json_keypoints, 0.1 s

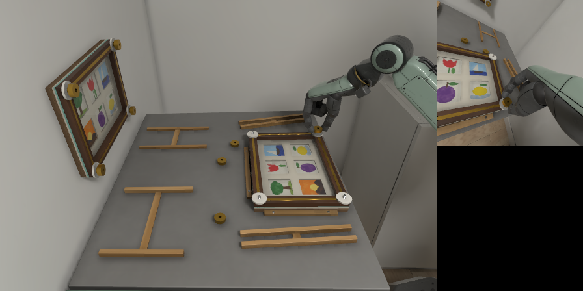R 567 81 835, 3 0 -100, 99 11 3, 0, tips 5 43 149, 36 68 150, 8 54 84, -13 50 75. Base. Camera 186 765 1306, 63 -52 -58, -66 -75 -4
{"arm": {"points": [563.4, 80.2, 955.2, 556.7, 79.4, 835.0, 576.6, 81.6, 835.6], "thumb": [4.5, 43.3, 148.6], "index": [36.1, 67.9, 149.6], "middle": [7.9, 54.0, 84.0], "ring": [-13.5, 50.5, 75.0]}, "base": [0.0, 0.0, 0.000]}

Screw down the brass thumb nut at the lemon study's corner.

{"arm": {"thumb": [14.6, 50.3, 148.6], "index": [31.1, 60.9, 147.6], "middle": [7.9, 53.9, 83.2], "ring": [-13.5, 50.5, 75.1]}}
